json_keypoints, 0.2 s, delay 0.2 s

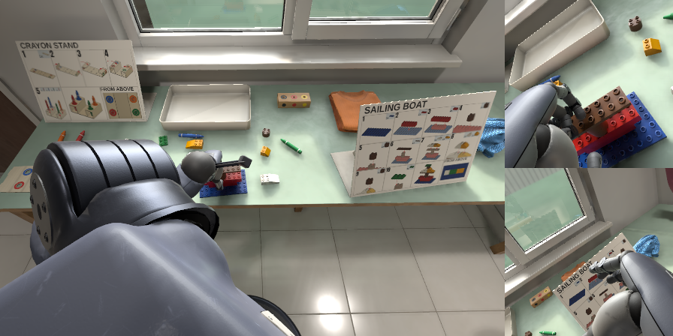R 501 -46 1235, 4 85 -53, 100 -2 3, 96, tips 15 -12 123, 21 106 124, 4 106 125, -13 107 122, -28 104 102. L 293 425 841, 6 -5 -100, -57 -82 0, 28, tips 16 -17 107, 16 -77 108, 6 -44 74, -10 -40 66, -22 -39 60. Base. Head 49 54. Camera 99 55 1454, 38 44 -81, 75 -66 0
{"right": {"points": [496.1, -147.8, 1298.0, 442.8, -44.5, 1232.8, 558.7, -47.4, 1236.7], "thumb": [14.9, -12.0, 123.1], "index": [21.1, 105.6, 124.2], "middle": [3.9, 106.3, 125.3], "ring": [-12.5, 106.7, 121.6], "little": [-28.1, 104.4, 102.2]}, "left": {"points": [285.8, 430.6, 960.4, 279.8, 405.4, 840.8, 307.1, 444.7, 840.7], "thumb": [16.4, -17.5, 106.7], "index": [16.4, -77.0, 108.3], "middle": [6.2, -43.6, 74.1], "ring": [-9.9, -40.0, 65.6], "little": [-21.6, -39.3, 59.6]}, "base": [0.0, 0.0, 0.000], "head": [0.849, 0.951]}

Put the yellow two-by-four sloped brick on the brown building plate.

{"right": {"points": [495.8, -148.0, 1298.7, 442.5, -44.8, 1233.5, 558.4, -47.6, 1237.5]}, "left": {"points": [287.7, 431.5, 967.0, 280.8, 405.3, 847.7, 308.0, 444.3, 847.0], "thumb": [16.4, -17.5, 106.6], "index": [16.2, -76.1, 107.7], "middle": [6.2, -43.7, 74.0], "ring": [-9.9, -40.1, 65.7], "little": [-21.4, -39.3, 59.7]}}
